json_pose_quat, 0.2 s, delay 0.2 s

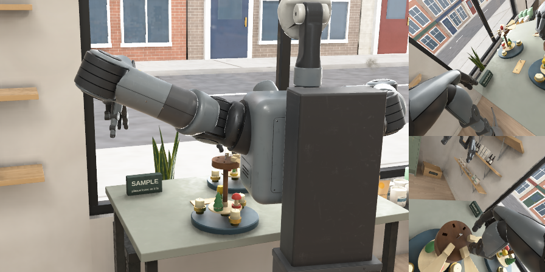R 463 92 234, 6 6 -100, 69 71 9, 14, tips 16 26 124, 25 67 125, 6 44 75, -13 40 66. L 457 439 312, 0 -1 -100, -96 27 0, 96, tips 17 10 123, 29 -103 124, 6 -103 124, -13 -40 66. Base. Camera -1096 447 670, 96 -17 -24, -17 -98 1
{"right": {"position": [0.463, 0.092, 0.234], "rotation": [0.017, 0.376, 0.926, 0.040], "gripper": 0.014, "thumb": [0.016, 0.026, 0.124], "index": [0.025, 0.067, 0.125], "middle": [0.006, 0.044, 0.075], "ring": [-0.013, 0.040, 0.066]}, "left": {"position": [0.457, 0.439, 0.312], "rotation": [0.002, 0.605, -0.796, 0.002], "gripper": 0.096, "thumb": [0.017, 0.010, 0.123], "index": [0.029, -0.103, 0.124], "middle": [0.006, -0.103, 0.124], "ring": [-0.013, -0.040, 0.066]}, "base": [0.000, 0.000, 0.000]}

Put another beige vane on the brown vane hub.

{"right": {"position": [0.467, 0.051, 0.260], "gripper": 0.016, "thumb": [0.017, 0.024, 0.124], "index": [0.025, 0.070, 0.125], "middle": [0.006, 0.044, 0.074]}, "left": {"ring": [-0.013, -0.041, 0.065]}}
